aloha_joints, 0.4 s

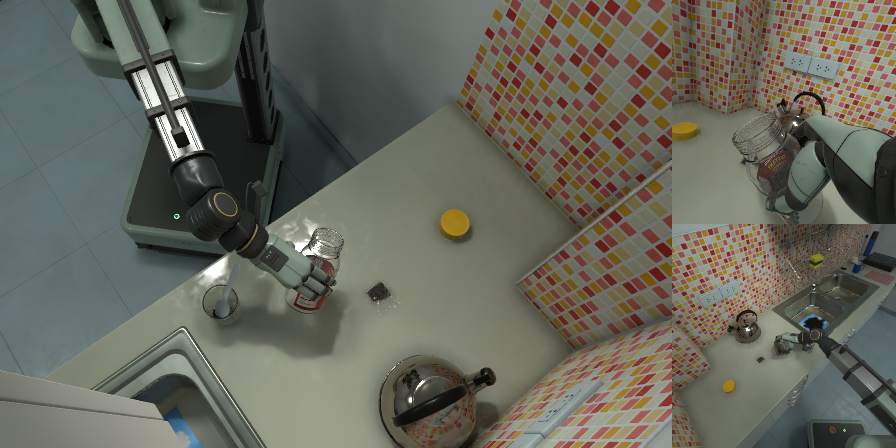R joints -33 88 75 75 44 -49 -32, 539 472 989, -14 41 -90, 60 76 25, 67, tips 14 8 124, 21 91 125, 4 89 125, -12 86 122. Torso joints 651. Camera 838 521 2004, -36 -2 -93, -13 99 3
[-0.570, 1.532, 0.075, 0.075, 0.764, -0.858, -0.555, 0.70, 0.014, 0.008, 0.124, 0.021, 0.091, 0.125, 0.004, 0.089, 0.125, -0.012, 0.086, 0.122, 0.651]

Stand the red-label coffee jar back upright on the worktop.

[-0.553, 1.484, 0.055, 0.055, 0.913, -0.808, -0.353, 0.54, 0.015, 0.048, 0.116, 0.020, 0.067, 0.124, 0.004, 0.076, 0.124, -0.012, 0.079, 0.122, 0.651]
